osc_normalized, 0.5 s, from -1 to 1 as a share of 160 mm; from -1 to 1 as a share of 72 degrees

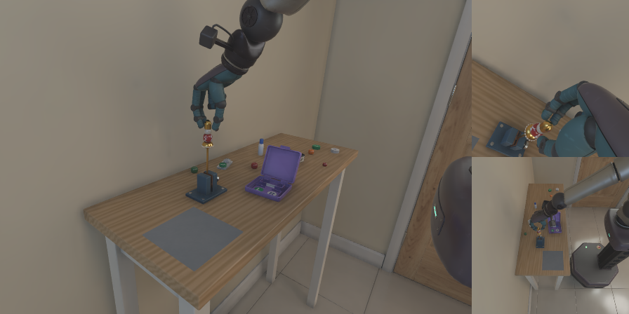R 588 67 180, -1 1 -100, 100 -6 -1, 22, tips 15 28 124, 24 65 125, 7 65 125, -10 40 66, -21 40 59. Base. Camera 189 494 322, 56 -75 -35, -79 -61 5

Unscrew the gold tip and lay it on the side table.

[0.009, 0.003, 0.001, -0.001, -0.006, -0.657, 0.54, 0.000, 0.000, 0.000, 0.000, 0.000, 0.000, 0.000, 0.000, 0.000, 0.000, 0.000, 0.000, 0.000, 0.000, 0.000, 0.000, 0.000, 0.000]
